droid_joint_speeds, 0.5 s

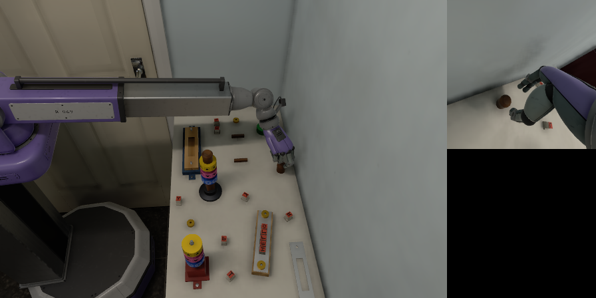R joints 0 82 286 -36 -67 73, 875 -87 80, 0 0 -100, 46 -89 0, 48, tips 15 16 122, 23 79 123, 7 79 123, -8 31 78, -18 32 71. Torso joints 710. Base. Camera 590 -755 982, 8 63 -77, 99 -15 -2

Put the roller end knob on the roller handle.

[-0.01, -0.09, 0.023, -0.02, 0.06, 0.06, 0.49, 0.000, 0.000, 0.000, 0.000, 0.000, 0.000, 0.000, 0.000, 0.000, 0.000, 0.000, 0.000, 0.000, 0.000, 0.000, 0.000, 0.000, 0.000, 0.000]
